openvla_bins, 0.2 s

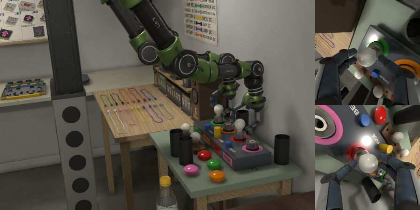R 349 77 1649, -37 81 45, -84 -50 21, 48, tips 0 -33 145, 12 32 147, -12 32 147. L 290 16 1850, -25 75 61, 60 61 -51, 49, tips 0 33 145, 12 -33 146, -12 -33 147. Base. Camera 713, -6 -95 -30

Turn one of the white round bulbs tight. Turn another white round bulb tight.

128 128 128 128 128 128 78 128 130 128 128 126 128 128 126 128 128 128 128 128 128 128 79 128 126 128 128 130 128 128 130 128 128 128 128
